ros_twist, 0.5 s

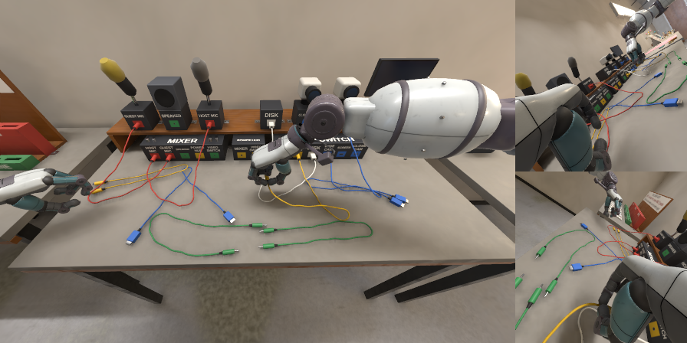R 599 -30 75, 3 -1 -100, 11 99 0, 0, tips 24 47 133, 28 66 136, 9 54 85. L 550 511 67, 31 -39 -87, -54 68 -50, 9, tips 24 -37 133, 26 -79 136, 8 -54 93. Base. Head 0 45. Camera 247 0 479, 71 0 -71, 0 -100 0

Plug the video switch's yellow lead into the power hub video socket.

right_twist: {linear: {x: 0.178, y: 0.048, z: -0.071}, angular: {x: 0.00, y: 0.01, z: -0.05}}
right_gripper: {position: 0.000}
right_thumb: {thumb_x: 0.000, thumb_y: 0.000, thumb_z: 0.000}
right_index: {index_x: 0.000, index_y: 0.000, index_z: 0.000}
right_middle: {middle_x: 0.000, middle_y: 0.000, middle_z: 0.000}
left_twist: {linear: {x: 0.000, y: 0.000, z: 0.000}, angular: {x: 0.00, y: 0.00, z: 0.00}}
left_gripper: {position: 0.009}
left_thumb: {thumb_x: 0.000, thumb_y: 0.000, thumb_z: 0.000}
left_index: {index_x: 0.000, index_y: 0.000, index_z: 0.000}
left_middle: {middle_x: 0.000, middle_y: 0.000, middle_z: 0.000}
cmd_vel: {linear: {x: 0.000, y: 0.000}, angular: {z: 0.000}}
head: {pan: 0.00, tilt: 0.00}
